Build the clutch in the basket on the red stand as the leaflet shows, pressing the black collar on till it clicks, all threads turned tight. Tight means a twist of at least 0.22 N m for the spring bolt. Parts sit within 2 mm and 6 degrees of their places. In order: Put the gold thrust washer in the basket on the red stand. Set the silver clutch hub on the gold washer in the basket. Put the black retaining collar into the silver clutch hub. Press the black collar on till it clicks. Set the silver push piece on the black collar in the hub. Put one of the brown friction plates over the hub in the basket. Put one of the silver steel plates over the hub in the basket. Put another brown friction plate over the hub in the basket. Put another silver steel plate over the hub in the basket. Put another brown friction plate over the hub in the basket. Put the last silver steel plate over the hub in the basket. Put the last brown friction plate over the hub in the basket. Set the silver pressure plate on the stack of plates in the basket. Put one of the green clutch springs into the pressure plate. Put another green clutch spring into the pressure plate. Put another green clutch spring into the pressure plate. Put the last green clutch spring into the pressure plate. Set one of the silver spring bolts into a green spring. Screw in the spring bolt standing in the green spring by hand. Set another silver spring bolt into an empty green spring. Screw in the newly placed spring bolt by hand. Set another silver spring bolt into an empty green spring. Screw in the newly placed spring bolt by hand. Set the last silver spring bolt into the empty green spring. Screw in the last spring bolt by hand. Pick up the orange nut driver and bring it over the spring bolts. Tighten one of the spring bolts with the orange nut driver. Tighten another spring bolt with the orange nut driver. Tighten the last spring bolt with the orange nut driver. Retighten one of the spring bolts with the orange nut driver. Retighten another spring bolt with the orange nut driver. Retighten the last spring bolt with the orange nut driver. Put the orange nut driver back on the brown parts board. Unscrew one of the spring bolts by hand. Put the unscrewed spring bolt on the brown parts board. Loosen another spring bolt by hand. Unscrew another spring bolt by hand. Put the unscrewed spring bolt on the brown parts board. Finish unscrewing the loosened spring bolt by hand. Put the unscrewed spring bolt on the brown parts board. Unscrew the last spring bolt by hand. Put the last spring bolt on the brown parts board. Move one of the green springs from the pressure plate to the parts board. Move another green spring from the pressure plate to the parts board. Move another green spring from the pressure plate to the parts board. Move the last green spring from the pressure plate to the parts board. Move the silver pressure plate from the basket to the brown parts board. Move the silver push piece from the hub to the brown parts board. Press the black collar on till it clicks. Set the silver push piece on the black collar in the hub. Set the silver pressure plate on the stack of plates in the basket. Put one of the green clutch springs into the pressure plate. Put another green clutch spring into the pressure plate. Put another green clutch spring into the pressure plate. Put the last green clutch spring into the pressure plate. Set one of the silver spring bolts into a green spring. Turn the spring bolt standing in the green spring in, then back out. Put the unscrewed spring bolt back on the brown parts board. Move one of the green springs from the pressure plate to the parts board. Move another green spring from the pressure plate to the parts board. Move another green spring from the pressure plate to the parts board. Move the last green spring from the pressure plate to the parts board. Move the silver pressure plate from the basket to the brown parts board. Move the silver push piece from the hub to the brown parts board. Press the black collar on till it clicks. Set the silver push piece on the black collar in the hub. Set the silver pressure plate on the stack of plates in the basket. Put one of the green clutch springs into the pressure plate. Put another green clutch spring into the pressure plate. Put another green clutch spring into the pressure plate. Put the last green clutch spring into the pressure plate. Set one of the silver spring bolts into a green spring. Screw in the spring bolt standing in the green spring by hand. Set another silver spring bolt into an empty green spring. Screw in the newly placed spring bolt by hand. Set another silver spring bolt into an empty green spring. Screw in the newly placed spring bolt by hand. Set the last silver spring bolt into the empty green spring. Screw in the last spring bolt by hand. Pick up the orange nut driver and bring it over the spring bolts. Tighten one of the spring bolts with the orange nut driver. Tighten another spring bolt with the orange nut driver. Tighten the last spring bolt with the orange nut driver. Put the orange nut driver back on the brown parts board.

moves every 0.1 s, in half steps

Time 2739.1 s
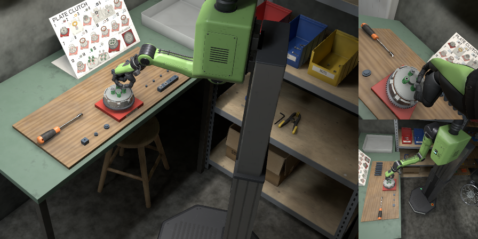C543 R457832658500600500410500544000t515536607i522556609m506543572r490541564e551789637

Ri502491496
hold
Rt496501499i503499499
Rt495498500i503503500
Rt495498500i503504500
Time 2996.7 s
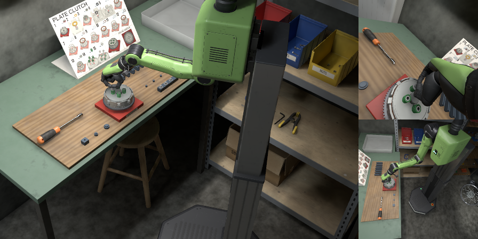C543 R444832657500600500408500539000t518541604i519553607m506544570r490543562e539789635

hold
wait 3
Rt501498501i500499499
Rt501494501i500504500
Rt501492502i500507501
hold
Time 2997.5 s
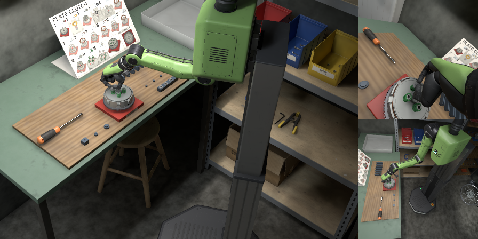C543 R445832657500600500408500539001t518535605i519558608m506544570r490543562e540789635

hold
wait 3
Ri500501500m500500502r500499502
Rt499499500i499502499m500499504r500498503
Rr500498503
Rt499501501i499500500r500499502
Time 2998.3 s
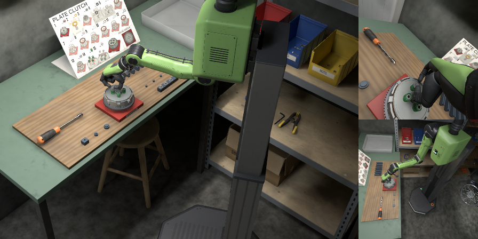C543 R445833657500600500408500539005t518532606i518562608m506543574r490540565e540789635

Rt500501500m500500501
Rt500501500i500499500
hold
hold
hold
R498502500
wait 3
Rt500504500i500495500
hold
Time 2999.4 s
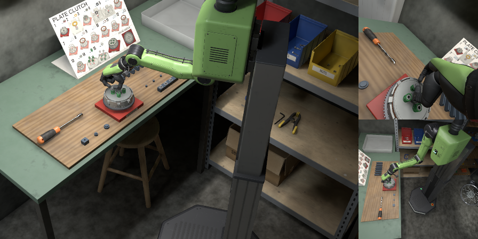C543 R445833657500600500408500539003t517534606i518560608m506543574r490540566e539789635

Ri501495500
Rt500498500i501495500
Ri500499499
Rt500501498i500498498m500500499r500500499
Rt501504498i501497498m500500497r500500497
